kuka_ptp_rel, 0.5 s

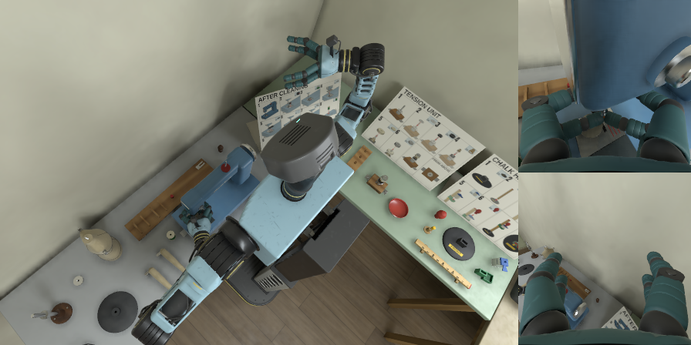R joints 12 61 66 142 -65 89 -79, 304 -265 619, 78 56 -28, 61 -79 10, 112, tips 19 -66 131, 19 66 131, -19 66 131, -19 -66 131. L joints 0 65 -76 120 95 43 39, 319 136 96, 81 -49 -32, -46 -87 15, 42, tips 19 34 128, 19 -24 121, -19 -8 108, -19 7 109. Torso joints 810. Base. Camera 0 307 1290, 18 -35 -92, -73 -68 12

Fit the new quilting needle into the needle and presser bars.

L: PTP_REL {A1 0.01, A2 0.22, A3 0.08, A4 0.17, A5 0.11, A6 -0.06, A7 -0.09}
L: GRIP(41.8)
